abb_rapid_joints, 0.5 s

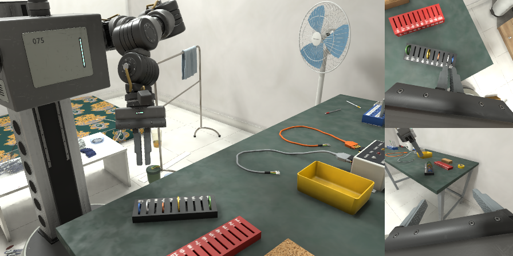R joints -30 43 44 132 -49 -1 -134, 416 -415 111, 85 44 -29, 52 -80 30, 110. L joints 102 -6 -102 66 -60 3 -60, 632 -105 125, 30 -30 -90, -73 -69 -1, 7. Torso joints 631. Camera 1131 -506 469, -60 70 -39, 76 65 -3
T_ROB_R: MoveAbsJ [-30.0,43.5,44.1,132.4,-49.3,-1.0,-134.4], vmax, fine, tool0;
T_ROB_R: g_MoveTo 110.0;
T_ROB_L: MoveAbsJ [101.5,-6.3,-102.2,66.3,-59.9,3.4,-60.3], vmax, fine, tool0;
T_ROB_L: g_MoveTo 7.4;
Set_torso [630.7];

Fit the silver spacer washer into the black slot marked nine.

T_ROB_R: MoveAbsJ [-30.0,43.5,44.1,132.4,-49.3,-1.1,-134.3], vmax, fine, tool0;
T_ROB_L: MoveAbsJ [103.7,-4.1,-100.2,71.1,-62.2,3.5,-57.9], vmax, fine, tool0;
T_ROB_L: g_MoveTo 8.7;
